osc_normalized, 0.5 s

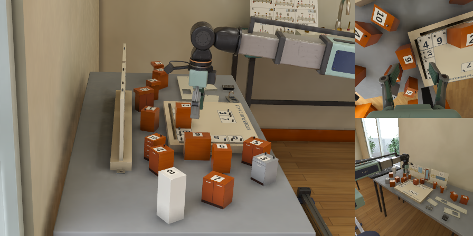R 705 -38 112, 1 0 -100, -24 -97 0, 70. Camera 896 1551 717, -8 -93 -37, -100 6 5

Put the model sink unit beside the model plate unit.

[-0.021, 0.117, -0.153, -0.005, -0.001, 0.254, -0.47]
